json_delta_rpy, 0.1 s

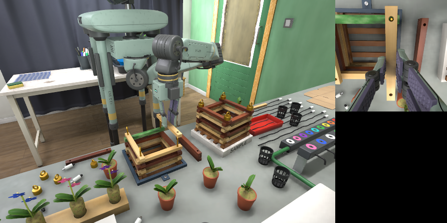R 603 -37 144, 0 -1 -100, 0 100 -1, 15. Base. Camera 1097 -297 471, -79 41 -46, 47 88 -1

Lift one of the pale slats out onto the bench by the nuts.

{"arm": {"position": {"x": -0.1, "y": 0.0, "z": 3.0}, "grip": 0.08}}
